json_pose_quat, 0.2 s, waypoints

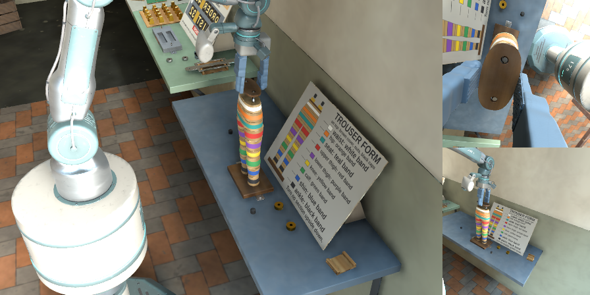R 491 -55 341, -11 2 -99, -99 9 11, 47. Base. Camera -8 -1138 1041, 29 74 -60, 92 -39 -4
{"arm": {"position": [0.491, -0.055, 0.341], "rotation": [0.034, 0.674, -0.737, -0.043], "gripper": 0.047}, "base": [0.000, 0.000, 0.000]}

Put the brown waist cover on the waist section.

{"arm": {"position": [0.491, -0.055, 0.339], "gripper": 0.037}}
